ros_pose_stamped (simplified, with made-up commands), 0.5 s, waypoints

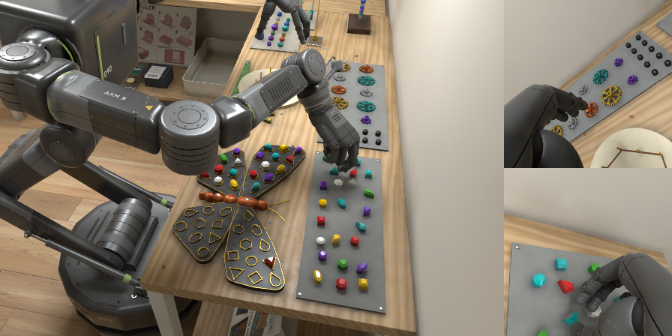R 628 -63 827, 0 0 -100, 85 -53 1, 18, tips 15 30 125, 24 63 126, 6 64 126, -10 40 66, -22 39 59. L 449 231 961, 0 0 -100, -100 0 0, 96, tips 15 12 123, 21 -106 124, 4 -106 125, -13 -107 122, -28 -104 102. Base. Camera 583 -776 1467, -15 71 -69, 98 20 0
right_pose: {position: {x: 0.6281, y: -0.0629, z: 0.8270}, orientation: {x: 0.875, y: 0.485, z: 0.001, w: 0.002}}
right_gripper: {position: 0.0184}
right_thumb: {thumb_x: 0.0155, thumb_y: 0.0300, thumb_z: 0.1248}
right_index: {index_x: 0.0241, index_y: 0.0631, index_z: 0.1257}
right_middle: {middle_x: 0.0061, middle_y: 0.0637, middle_z: 0.1257}
right_ring: {ring_x: -0.0103, ring_y: 0.0401, ring_z: 0.0657}
right_little: {little_x: -0.0215, little_y: 0.0392, little_z: 0.0595}
left_pose: {position: {x: 0.4486, y: 0.2314, z: 0.9611}, orientation: {x: 0.707, y: -0.707, z: 0.000, w: 0.001}}
left_gripper: {position: 0.0960}
left_thumb: {thumb_x: 0.0151, thumb_y: 0.0120, thumb_z: 0.1231}
left_index: {index_x: 0.0211, index_y: -0.1057, index_z: 0.1242}
left_middle: {middle_x: 0.0040, middle_y: -0.1062, middle_z: 0.1253}
left_ring: {ring_x: -0.0125, ring_y: -0.1069, ring_z: 0.1215}
left_little: {little_x: -0.0281, little_y: -0.1044, little_z: 0.1022}
base: {forward: 0.0000, left: 0.0000, turn_left: 0.000}

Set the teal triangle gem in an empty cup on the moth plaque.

right_pose: {position: {x: 0.6286, y: -0.0630, z: 0.8032}, orientation: {x: 0.875, y: 0.484, z: 0.002, w: 0.002}}
right_gripper: {position: 0.0166}
right_thumb: {thumb_x: 0.0154, thumb_y: 0.0310, thumb_z: 0.1248}
right_index: {index_x: 0.0241, index_y: 0.0622, index_z: 0.1257}
right_middle: {middle_x: 0.0061, middle_y: 0.0627, middle_z: 0.1257}
right_ring: {ring_x: -0.0103, ring_y: 0.0408, ring_z: 0.0649}
right_little: {little_x: -0.0213, little_y: 0.0395, little_z: 0.0589}
left_pose: {position: {x: 0.4486, y: 0.2315, z: 0.9609}, orientation: {x: 0.707, y: -0.707, z: 0.000, w: 0.001}}
base: {forward: 0.0000, left: -0.0001, turn_left: 0.000}
